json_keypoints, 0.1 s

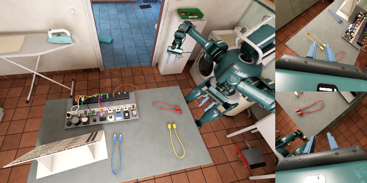R 446 -248 260, 26 33 -91, 77 -64 -1, 40. L 492 179 306, 69 18 -70, 27 -96 1, 28. Base. Camera 1024 349 968, -26 -50 -82, -92 38 6
{"right": {"points": [414.3, -287.4, 368.9, 423.1, -228.5, 260.5, 468.9, -266.9, 259.8]}, "left": {"points": [408.4, 156.6, 389.9, 498.0, 155.6, 306.6, 485.1, 201.8, 306.0]}, "base": [0.0, 0.0, 0.000]}

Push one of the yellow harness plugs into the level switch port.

{"right": {"points": [414.1, -288.1, 368.8, 422.8, -229.1, 260.5, 468.7, -267.5, 259.8]}, "left": {"points": [408.0, 155.9, 390.2, 497.7, 155.0, 307.0, 484.8, 201.2, 306.4]}, "base": [12.8, 28.6, -0.040]}
